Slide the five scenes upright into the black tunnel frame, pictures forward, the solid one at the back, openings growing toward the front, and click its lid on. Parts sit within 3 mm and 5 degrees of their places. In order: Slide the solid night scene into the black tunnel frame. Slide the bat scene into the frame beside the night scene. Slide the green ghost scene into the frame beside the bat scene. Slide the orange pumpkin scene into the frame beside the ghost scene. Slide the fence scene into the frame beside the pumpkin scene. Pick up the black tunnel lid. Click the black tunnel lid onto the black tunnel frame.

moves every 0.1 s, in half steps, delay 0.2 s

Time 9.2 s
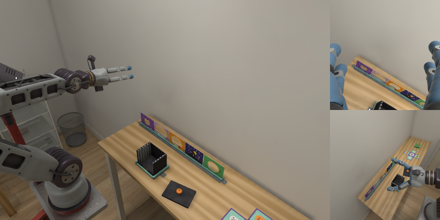C536 R447618481550534579584458465126t518426647i518574647m482574647r482426647e365588352

hold
R507504499497500500500t500504500i500496500m500496500r500504500
R516508497492500496500t500507500i500493500m500493500r500507500
R530514495483500496500t500510500i500490500m500490500r500510500
R543520492478500495500t500510500i500490500m500490500r500510500
R558530491472498495500t500508500i500490500m500490500r500510500
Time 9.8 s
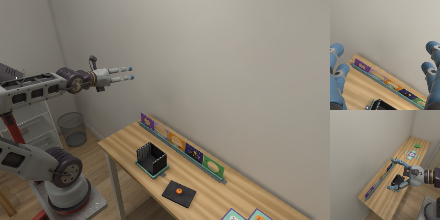C536 R449619481551536578583456466120t518432647i518568647m482568647r482432647e364587354

R566534489468498493500t500506500i500490500m500490500r500510500
R572536489464498494500t500505500i500489500m500489500r500511500
R573536488464496494500t500506500i500489500m500489500r500511500
R573540488463494497500t500507500i500489500m500489500r500511500
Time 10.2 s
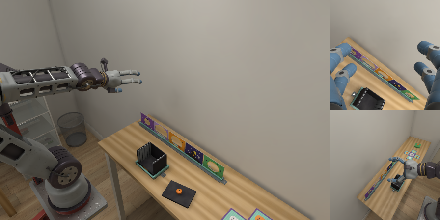C536 R461625479552550570582447477097t518442647i518555647m482555647r482445647e362582366

R571540487465494498500t500508500i500489500m500489500r500511500
R571542487466494500500t500508500i500489500m500489500r500511500
R571542487466492500500t500508500i500489500m500489500r500511500
R569544489467492502500t500508500i500489500m500489500r500511500
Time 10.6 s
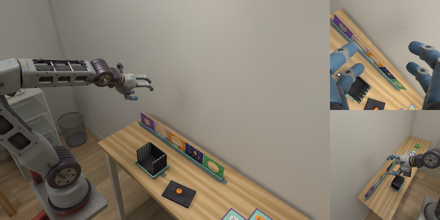C536 R476634476550565557581442495074t518451647i518542647m482542647r482458647e370575381

R568544490467490502500t500508500i500488500m500488500r500512500
R568544490467490504500t500509500i500488500m500488500r500512500
R568546490468488506500t500510500i500489500m500489500r500511500
R566548489470488507500t500511500i500494500m500494500r500506500
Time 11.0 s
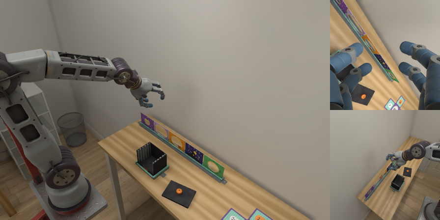C536 R490643474546578544581444515051t518462647i518528647m482528647r482472647e383570394

R565552490471486509500t500511499i500496499m500496499r500504499
R563552491472486510500t500511499
R562554492475486511500t500504499i500492498m500492498r500508498
R560556491476486512500t500510496i500481493m500481493r500519493
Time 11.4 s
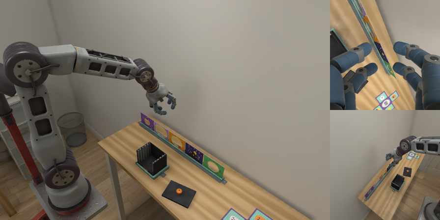C536 R503654471537588530582454533029t518475647i518520647m482520647r482480647e400569405

R560558491478484514500t500501500i500501500m500501500r500499500
R556560492477484517500t500502500i500499500m500499500r500501500
R554562493479484515500t500498503i500510504m500510504r500490504
R552566493480482517500t500500501i500506502m500506502r500494502
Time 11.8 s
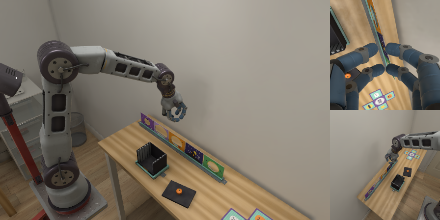C536 R515666469525595518581469549013t518482645i518511644m482511644r482489644e419572415

R549568493481482518500
R545570494484484519500
R542572494487486516500
R537570495492488512500
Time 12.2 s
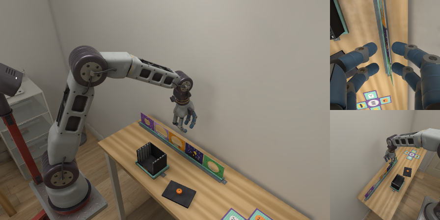C536 R525679467511599506577487562021t518481646i518518646m482518646r482482646e438579424

R530566495493490511500
R523556496496494508500
R520548496497496505500
R516536497
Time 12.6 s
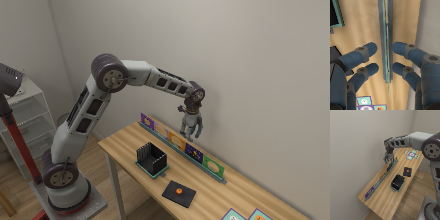C536 R532694466501600501573499569021t518482646i518519647m482519647r482481647e453588429

R510528499
R504516499
hold
R500500500
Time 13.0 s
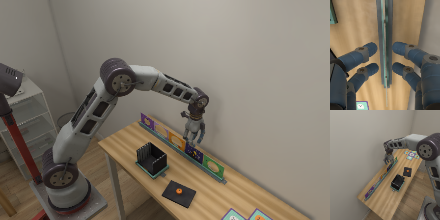C536 R535701465500600500572500569021t518482646i518519647m482519647r482481647e459593431

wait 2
R500510500
R500524500
R500536500t500503500i500496500m500496500r500504500
R500538500t500503500i500495499m500495499r500505499
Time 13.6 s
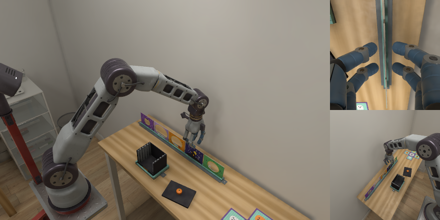C536 R535702465500600500572500569021t518482646i518519647m482519647r482481647e459594431

R500532500t500509497i500486495m500486495r500514495
R500520500t500501500i500499500m500499500r500501500
Rt500504498i500494498m500494498r500506498
R498504501t500497502i500505503m500505503r500495503
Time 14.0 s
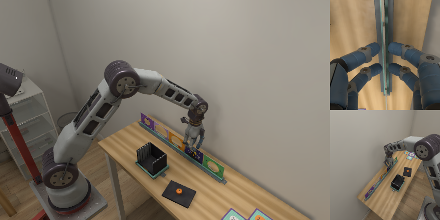C536 R535709465500600500572500569006t518488645i518510644m482510644r482490644e462596433

hold
Rt500500502i500501502m500501502r500499502
Rt500504500i500496500m500496500r500504500
Rt500505500i500495500m500495500r500505500
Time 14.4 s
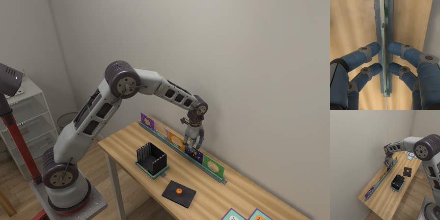C536 R535710465500600500572500569012t518485647i518513647m482513647r482487647e462596433

Rt500505500i500495500m500495500r500505500
Rt500505500i500495500m500495500r500505500
Rt500505500i500495500m500495500r500505500
Rt500505497i500492496m500492496r500508496
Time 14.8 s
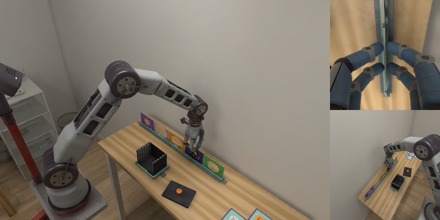C536 R535710465500600500572500569001t518491647i518509647m482509647r482491647e462596433

Rt500512493i500482490m500482490r500518490
Rt500518489i500472483m500472483r500527483
Rt500519489i500473483m500472483r500528483
hold
R499490498t500518490
R499476498
R495456497
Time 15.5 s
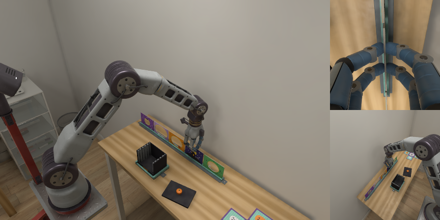C536 R535710465500600500572500569000t518493646i518506646m482506646r482494646e462596433

R488438492
R474422485
R462416480
R445418478
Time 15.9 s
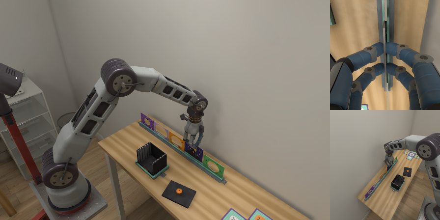C536 R534702464500600500572500569000t518493646i518506646m482506646r482494646e458593431

R432428482
R416446490
R405466499
R399484504
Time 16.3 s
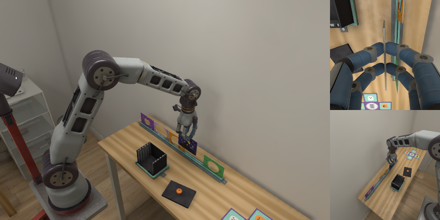C536 R523686460500600500572500569000t518493646i518506646m482506646r482494646e445583425

R398496510
R404504508
R416506506
R436508502
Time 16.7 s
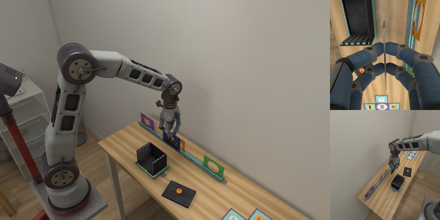C536 R503681461501600500572500570000t518493646i518506646m482506646r482494646e429575421

R453508500
R475506498
R489502499
hold
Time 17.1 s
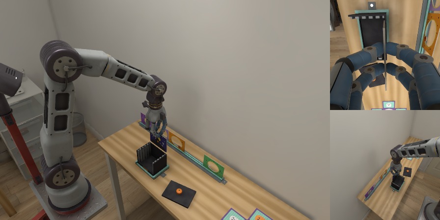C536 R489683462500600500572500569000t518493646i518506646m482506646r482494646e420572418

hold
R501502502
R498508501
R498514501
R498516501500500497500
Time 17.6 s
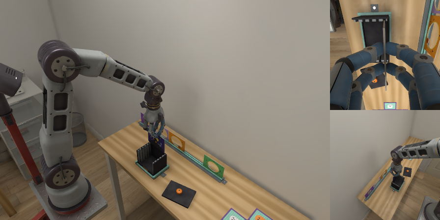C536 R487683462500600500572500569000t518493646i518506646m482506646r482494646e419572418

R498520501
R497526500
R502536499
R502548499
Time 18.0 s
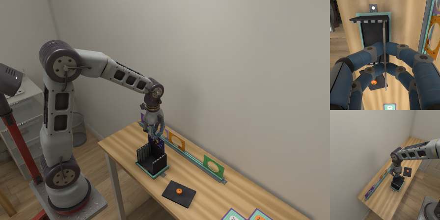C536 R487686462501600500572499569000t518493646i518506646m482506646r482494646e420572418

R500558500
R500554500
R500546500
R499536498
